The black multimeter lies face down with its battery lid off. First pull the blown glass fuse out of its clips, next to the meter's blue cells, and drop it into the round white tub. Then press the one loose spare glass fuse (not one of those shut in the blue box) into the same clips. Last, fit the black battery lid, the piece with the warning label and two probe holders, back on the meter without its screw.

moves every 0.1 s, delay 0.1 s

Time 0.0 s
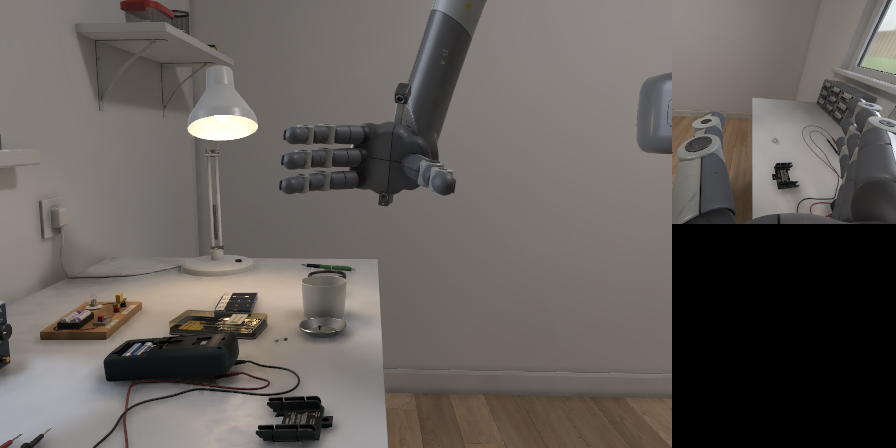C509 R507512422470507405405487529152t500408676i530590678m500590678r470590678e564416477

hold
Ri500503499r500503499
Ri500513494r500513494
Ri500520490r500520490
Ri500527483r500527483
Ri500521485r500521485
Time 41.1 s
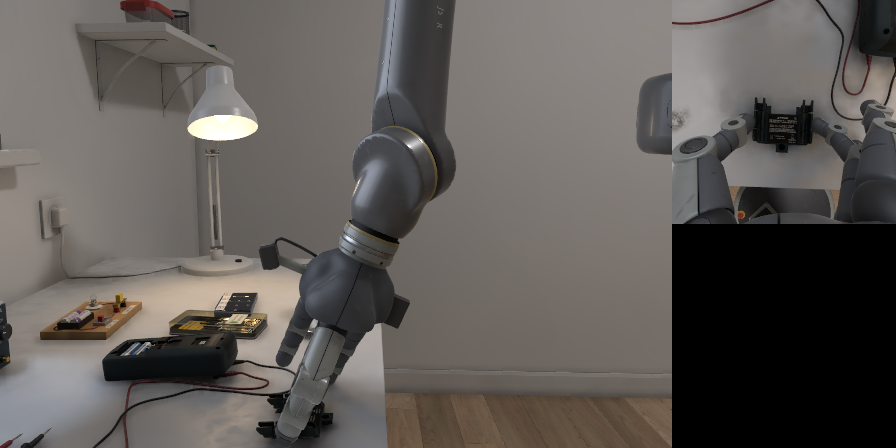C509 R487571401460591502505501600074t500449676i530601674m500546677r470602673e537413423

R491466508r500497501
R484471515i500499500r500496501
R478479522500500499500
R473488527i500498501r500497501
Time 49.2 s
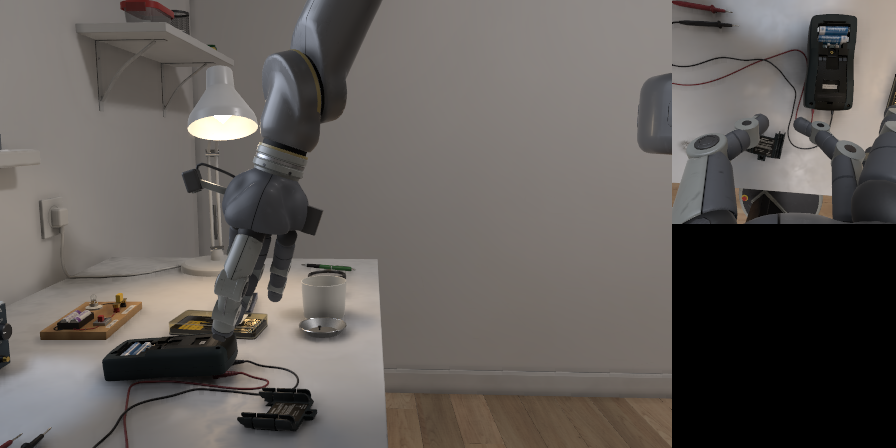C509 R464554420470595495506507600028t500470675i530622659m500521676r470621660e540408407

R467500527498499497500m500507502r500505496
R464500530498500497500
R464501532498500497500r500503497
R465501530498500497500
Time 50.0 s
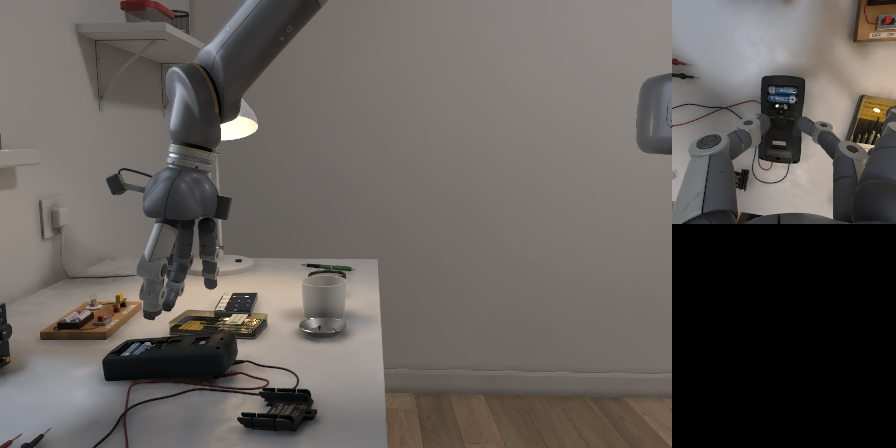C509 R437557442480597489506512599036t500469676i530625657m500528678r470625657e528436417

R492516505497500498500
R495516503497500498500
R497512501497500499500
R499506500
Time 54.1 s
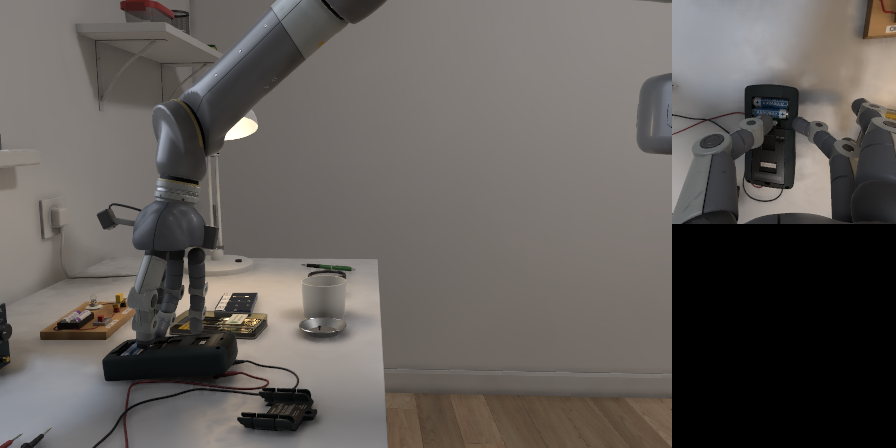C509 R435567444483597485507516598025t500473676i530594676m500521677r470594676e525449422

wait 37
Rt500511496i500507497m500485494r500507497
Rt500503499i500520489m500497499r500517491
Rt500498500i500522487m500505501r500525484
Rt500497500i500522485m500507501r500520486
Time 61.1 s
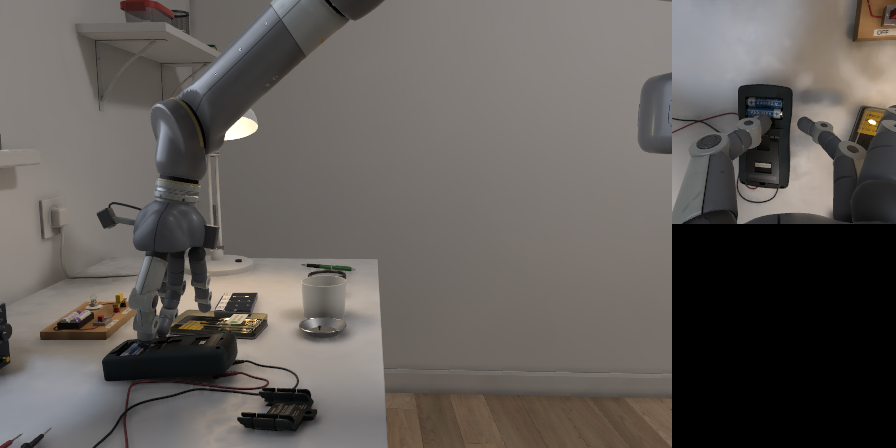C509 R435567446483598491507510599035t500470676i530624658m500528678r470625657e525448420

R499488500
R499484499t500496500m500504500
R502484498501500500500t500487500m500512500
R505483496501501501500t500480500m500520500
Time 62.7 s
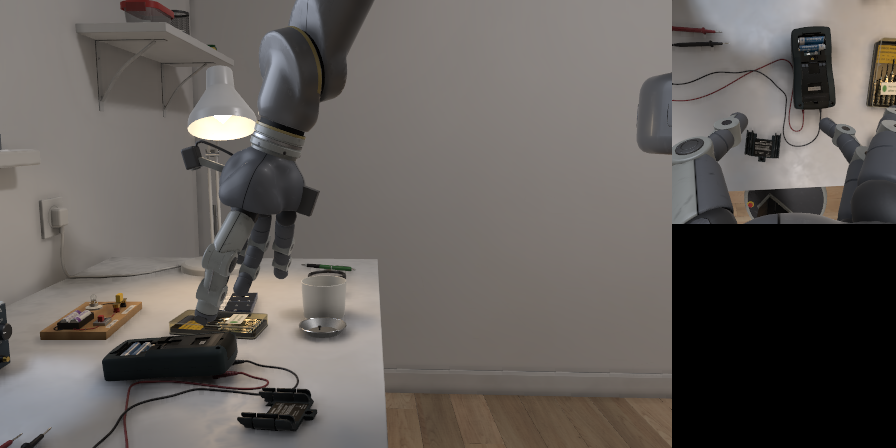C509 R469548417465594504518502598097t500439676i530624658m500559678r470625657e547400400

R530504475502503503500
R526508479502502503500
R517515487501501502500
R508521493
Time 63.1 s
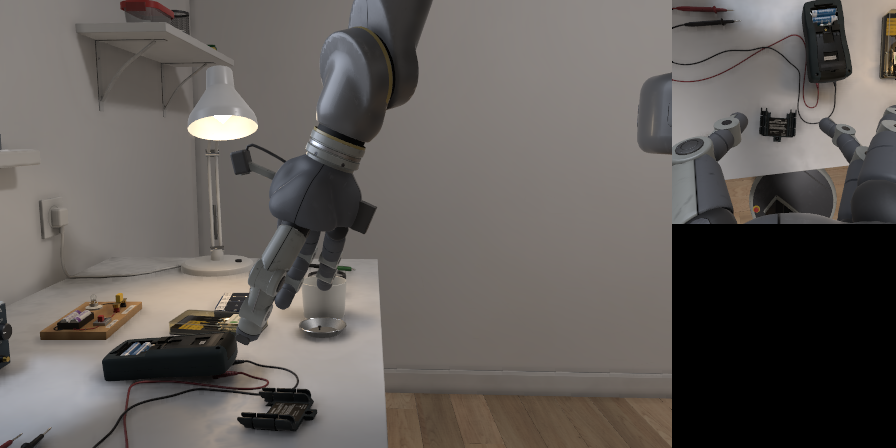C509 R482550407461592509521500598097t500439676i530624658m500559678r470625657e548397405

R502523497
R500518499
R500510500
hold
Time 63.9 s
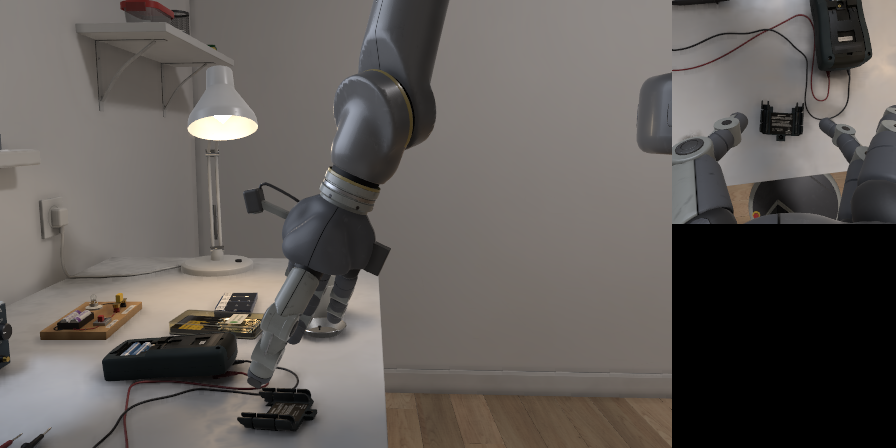C509 R483561406461592508521500598096t500439676i530624658m500558678r470624657e542405410

R500522500500501500500t500503500i500501499m500497500r500500499
R500519499t500499500i500503497m500502500r500503497
R501516499i500505496r500503497
R501514500i500504496
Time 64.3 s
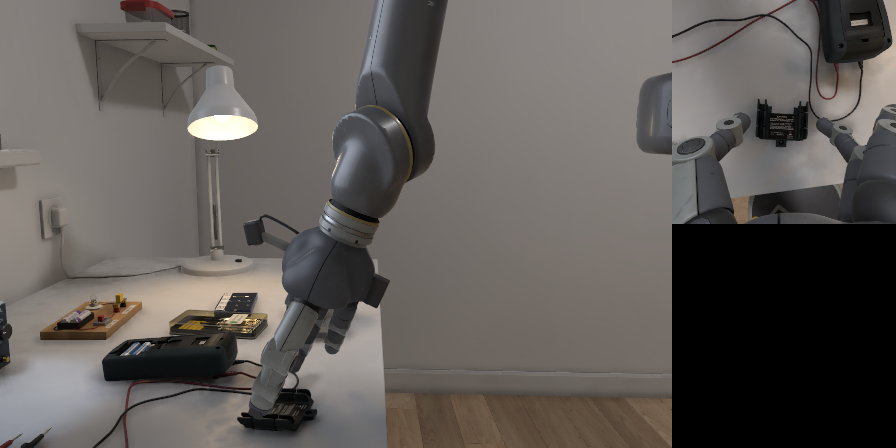C509 R483570406461592509522500597092t500442676i530622659m500556678r470619662e537412413

R500512500i500502498
R500510500r500504497
R500506500
Rr500504497
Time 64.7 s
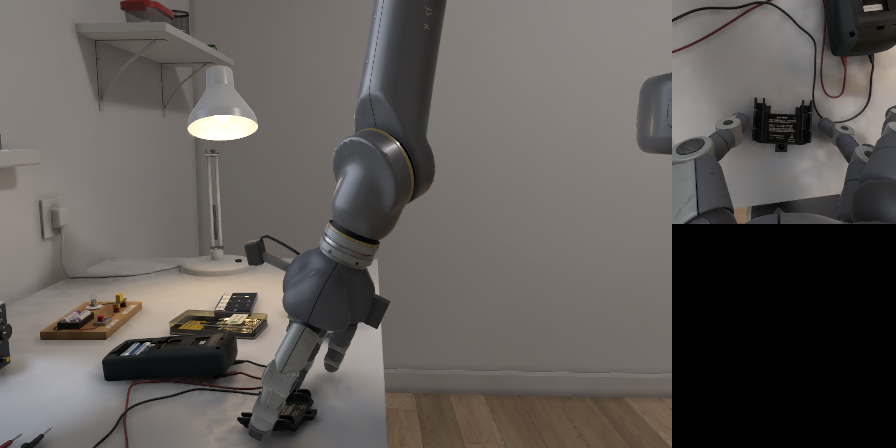C509 R483574406461592509522500597093t500441676i530625657m500557678r470619662e535416414

Rr500505496
Rr500505496
Rt500503500m500496500
Rt500511500m500488500
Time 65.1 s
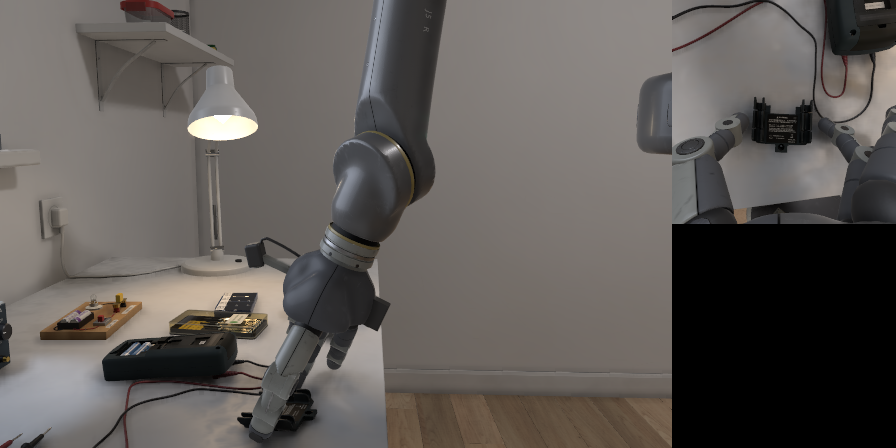C509 R483574406461592509522500597093t500441676i530625657m500557678r470624658e535416414

Rt500505500i500499501m500492500r500500499
Rt500512499i500494505m500482498r500495504
Rt500521497i500493506m500470494r500493506
Rt500523496i500492506m500468493r500492506
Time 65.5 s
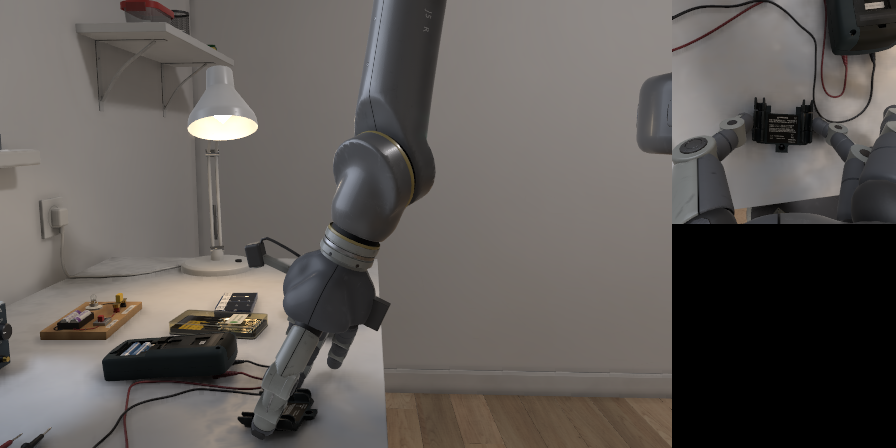C509 R483574406461592509522500597075t500448676i530620661m500546678r470620661e535416414

Rt500526495i500492506m500467492r500492506
Rt500525496i500492506r500492506
Rt500523496i500492505m500467493r500492505
Rt500522497i500492505m500469494r500492505
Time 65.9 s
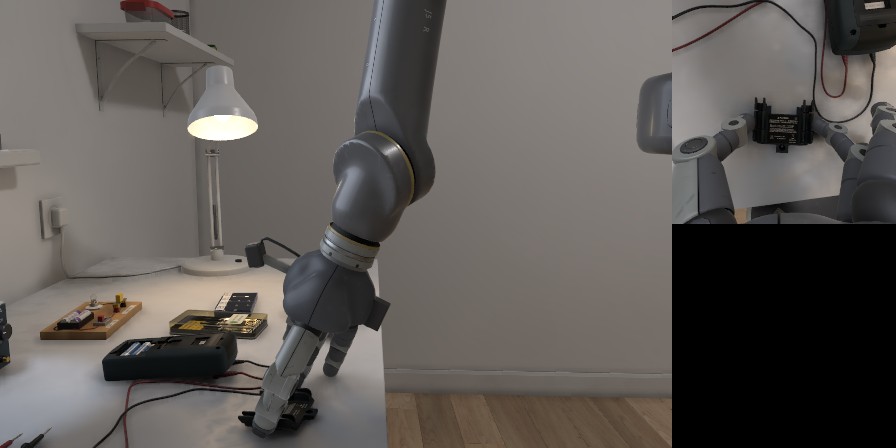C509 R483574406461592509522500597074t500450676i530611668m500547678r470610668e535416414

Rt500521497i500492505m500470494r500492505
R500498500t500522497i500492505m500468493r500492505
R500489500t500524496i500492505m500466492r500492505
R500479500i500494503r500492504
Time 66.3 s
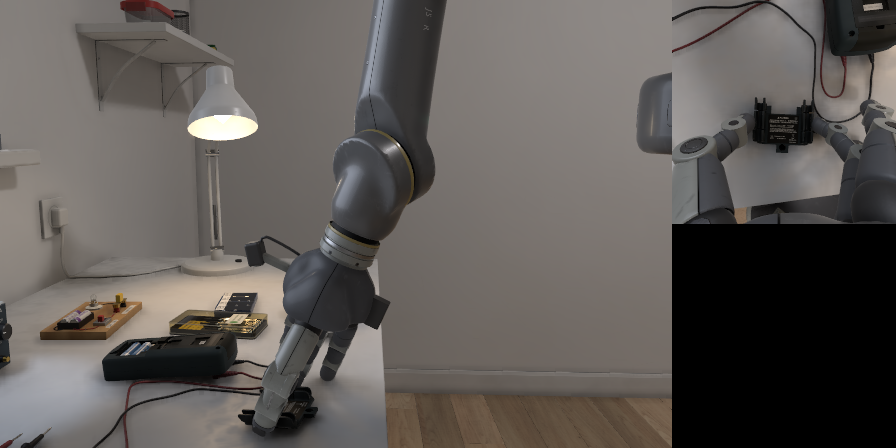C509 R483572406461592509522500597074t500450676i530601674m500547678r470602673e536414414

R500468501500499500500i500497501m500465492
R497462503
R487464508500498499500i500498501r500497501
R475471515500497499500
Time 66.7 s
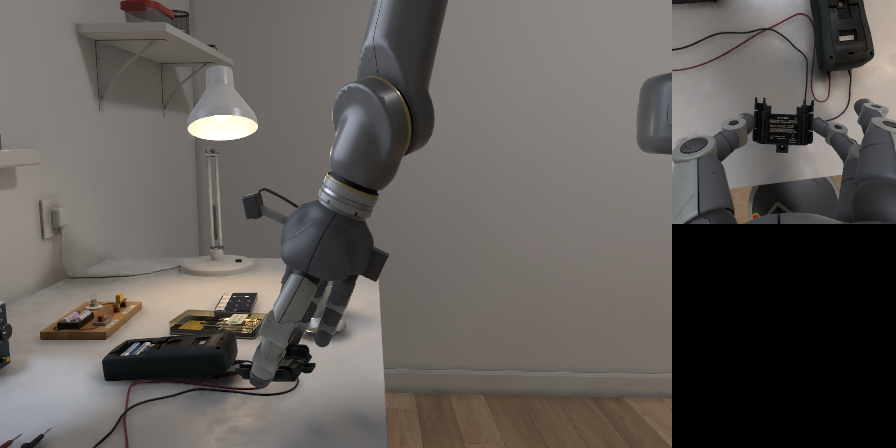C509 R480557408461592508520500598074t500450676i530597675m500547678r470596676e544402408

R466483521500497499500
R462494524500497499500
R460499525500497500500
R460500526500497500500
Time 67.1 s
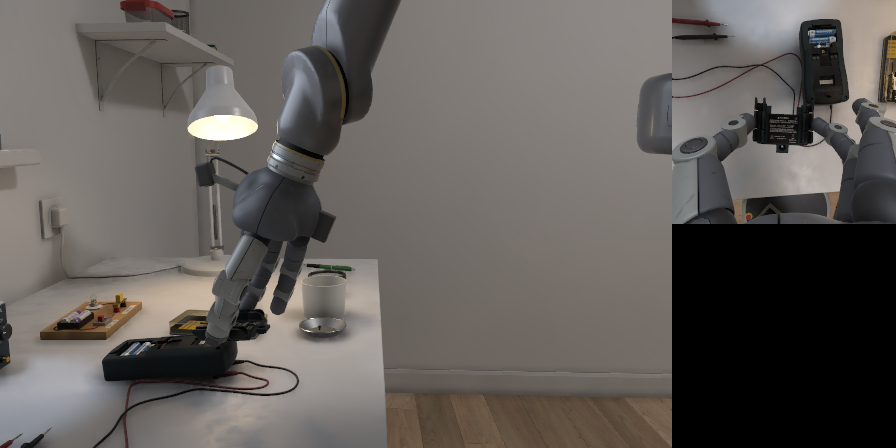C509 R464553417461592506516500599074t500450676i530596676m500547678r470595676e542405402

R461500526500496500500
R461500525500496500500
R460499526500497500500
R461499525500497500500
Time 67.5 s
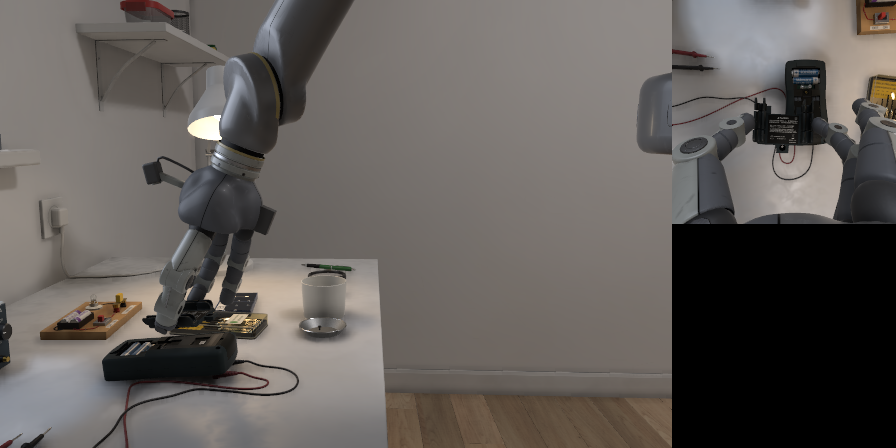C509 R446553429462593503510500599074t500450676i530595676m500547678r470595676e535416403

R465500523500497500500
R469501520
R477506514500499501500
R485511509500499501500
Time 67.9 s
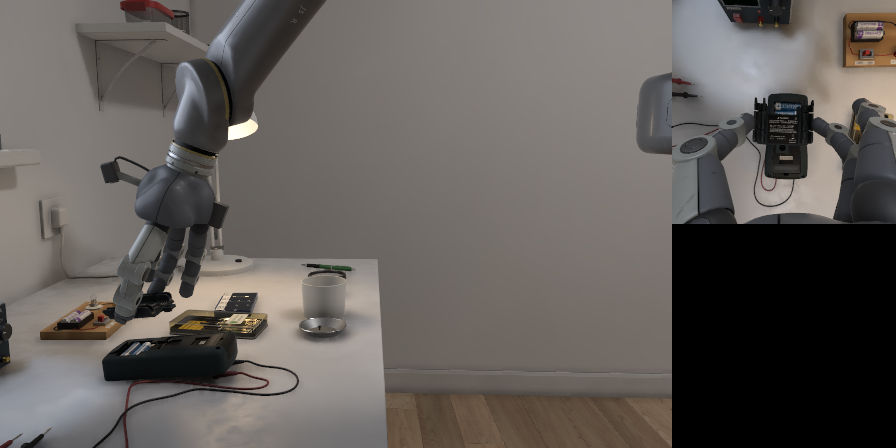C509 R432554437463593502507500600074t500450676i530595676m500547678r470595676e530428407

R491515505
R496517501
R498516500
R499512500
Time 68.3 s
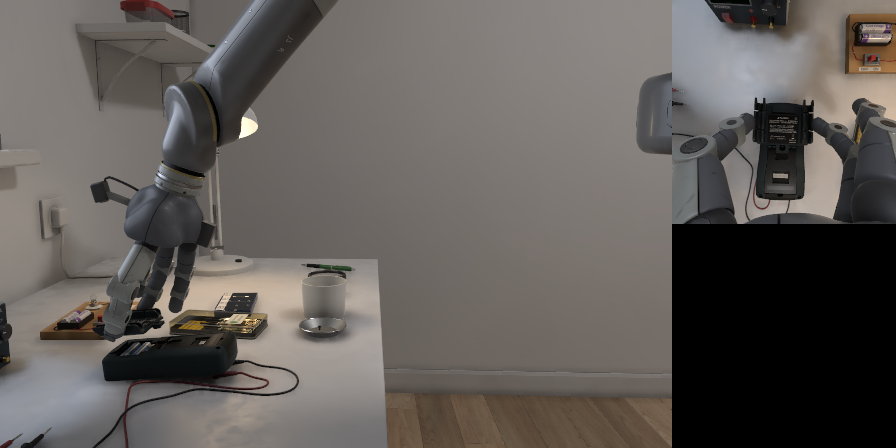C509 R430561438463593502506501600074t500450676i530595676m500547678r470595676e528435409

R500507501
hold
hold
hold
R500502499
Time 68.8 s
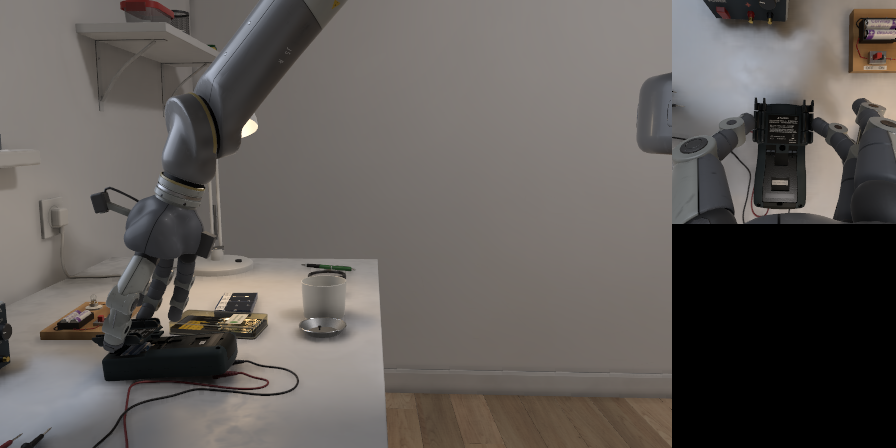C509 R429563439462593502506500600074t500450676i530595676m500547678r470595676e527437410

R501504499501500500500
R501505499
R501504500
R501503501
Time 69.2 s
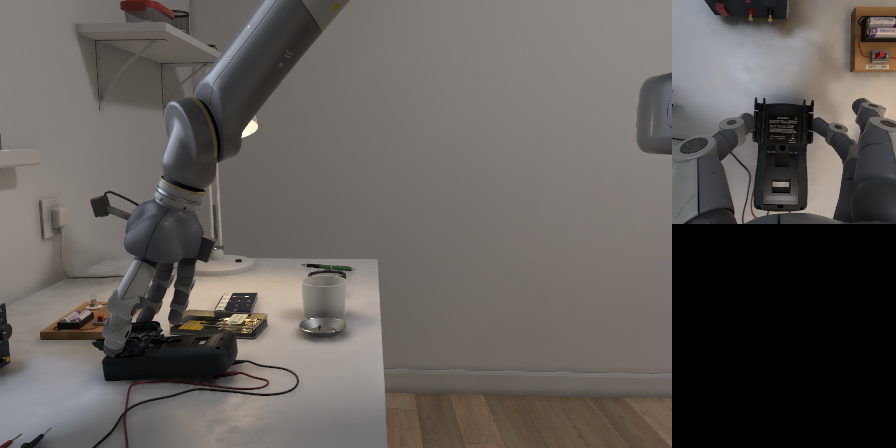C509 R430565438462593503506500600074t500450676i530595676m500547678r470595676e527438409

R501503501
R500503500
R500502500
hold
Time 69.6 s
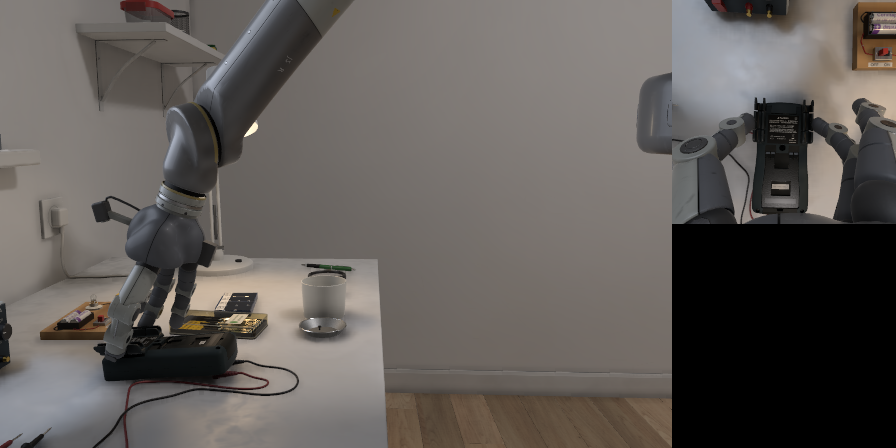C509 R430566438462593503506500600074t500450676i530595676m500547678r470595676e527439409

hold
R500500500
hold
R500501500
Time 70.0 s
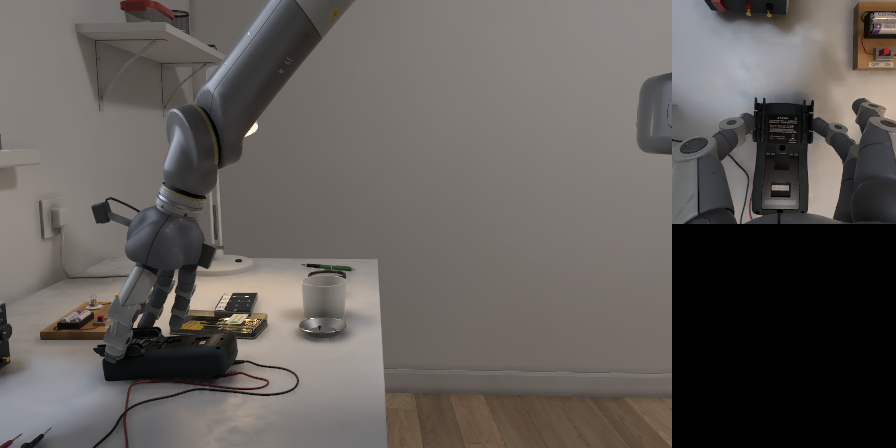C509 R430567438462593503506500600074t500450676i530595676m500547678r470595676e527439409

R501502500
R501504500
R501506500
R502507500
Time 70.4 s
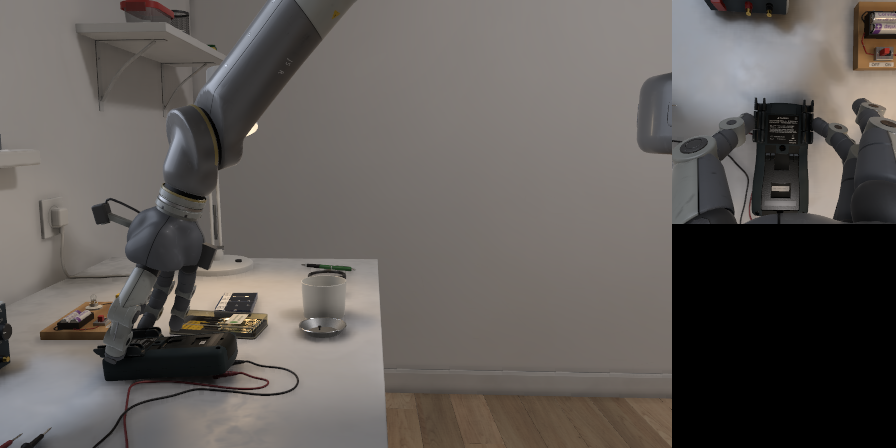C509 R430567438462592503506499600074t500450676i530595676m500547678r470595676e527439410

R502508500
R502509500
hold
hold
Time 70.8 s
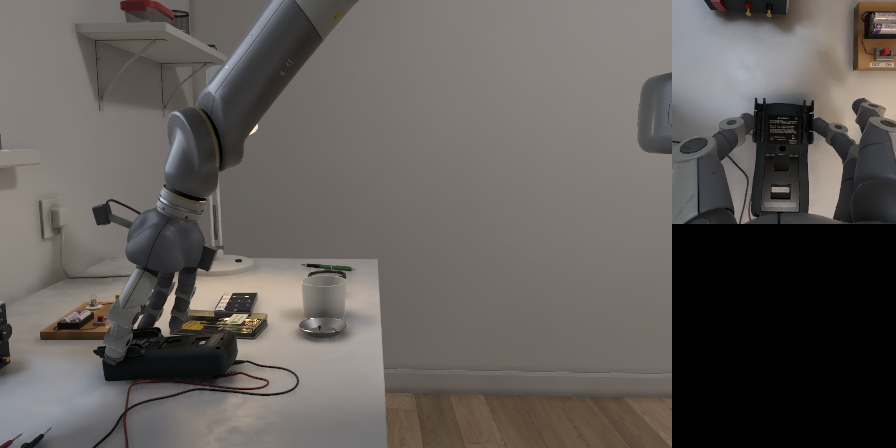C509 R430567438462592503506499600074t500450676i530595676m500547678r470595676e527439410

R501504500
R500500500t500518498i500499500m500473495
R500500500t500506499i500499500m500491499
Rt500499500i500501500m500501500
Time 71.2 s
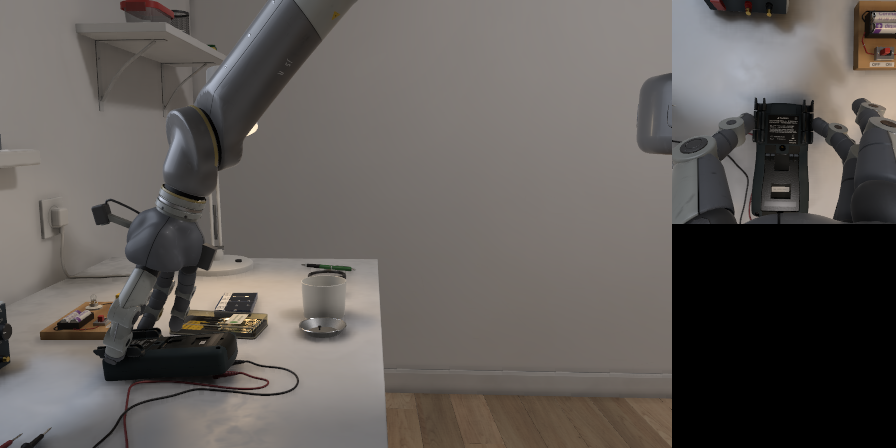C509 R430567438462593503506499600075t500449676i530594677m500547678r470595676e527439409

Rt500498500i500501500m500502500
Rt500498500m500502500
hold
Rm500501500
Rt500499501
hold
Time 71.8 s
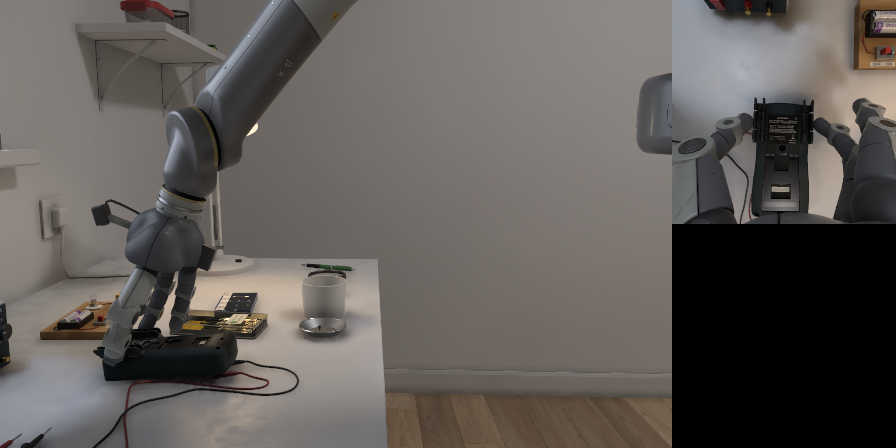C509 R430567438462593503506500600081t500446676i530596676m500550678r470595676e527439410

hold
R499491500t500492500i500512493m500510500r500512494
R499483500t500490500i500520488m500512500r500520489
R500478500i500520487r500520488
R503478500500500500500i500516489r500516489
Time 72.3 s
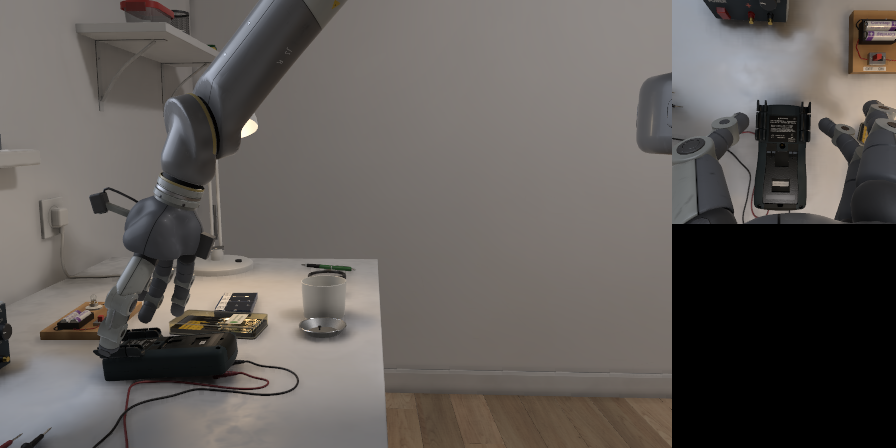C509 R429561438462593503506500600099t500438677i530613666m500561678r470612667e528435409

R507474499501500502500t500498499i500511492r500511491
R512469499501500504500r500508494
R514462499501501505500i500503497
R516459499502501505500i500502498
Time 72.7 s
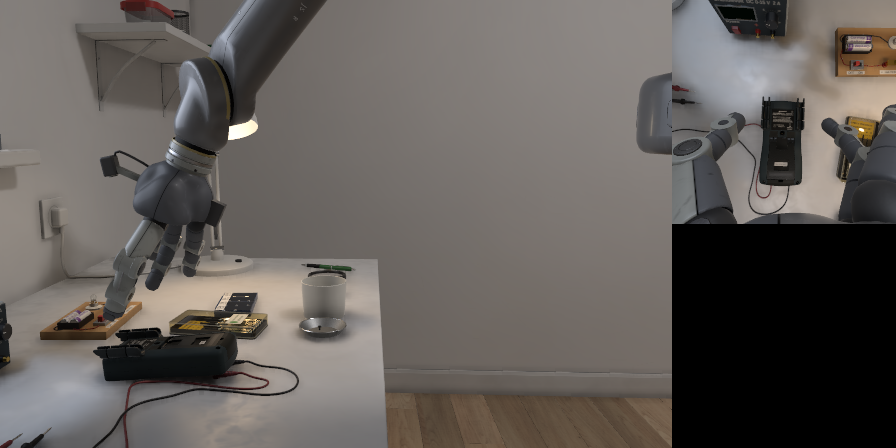C509 R434547438457590504507498600103t500436676i530623658m500562678r470624658e533420409

R515463498502500504500r500501499
R513468498501500504500t500499500
R510476500500500503500
R507483501500500502500
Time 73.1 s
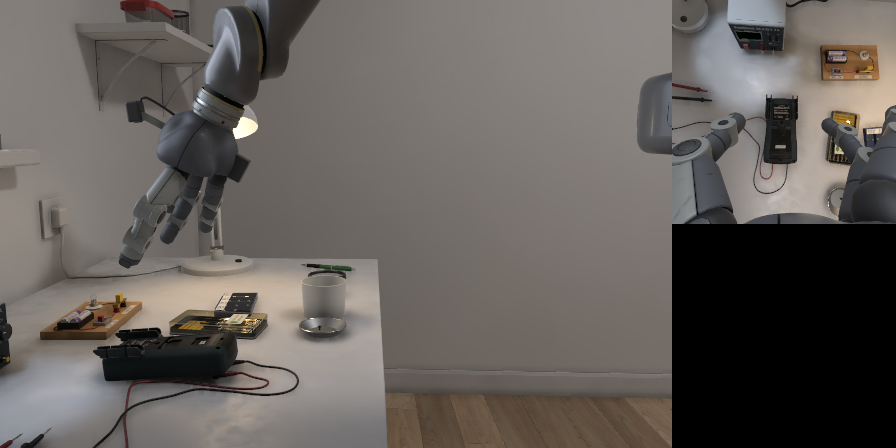C509 R439532437451587506507497600103t500436676i530624657m500562678r470625657e542405410

R503492500
hold
hold
hold
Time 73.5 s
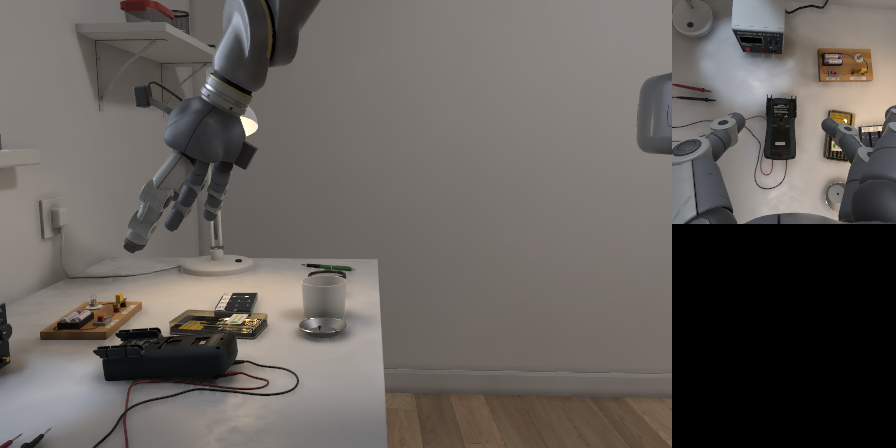C509 R440531437450587506507497600103t500436676i530624657m500562678r470625657e543403410

hold
hold
hold
hold
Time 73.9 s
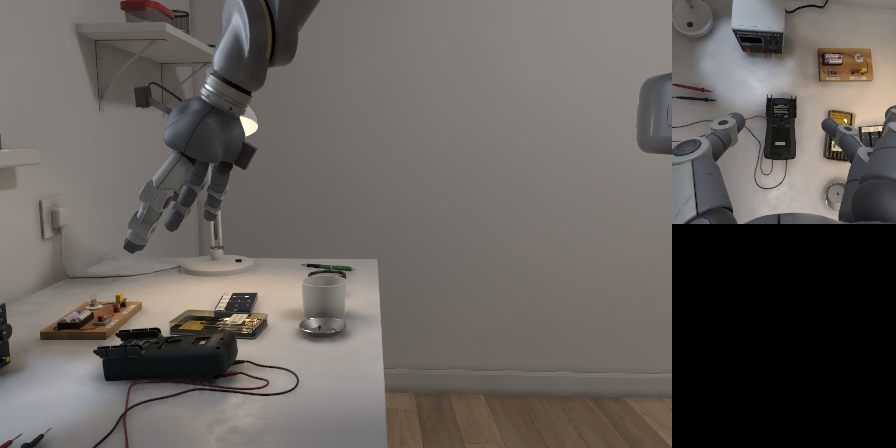C509 R440531437450587506507497600103t500436676i530624657m500562678r470625657e543403410

hold
hold
hold
hold
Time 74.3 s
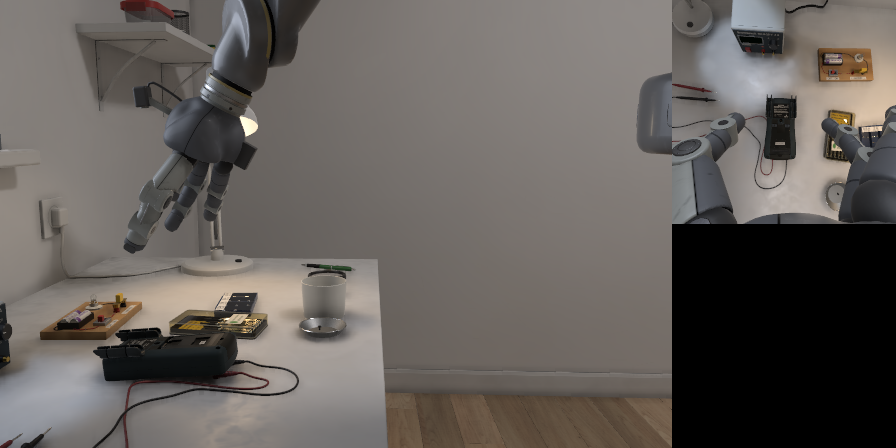C509 R440531437450587506507497600103t500436676i530624657m500562678r470625657e543403410

done
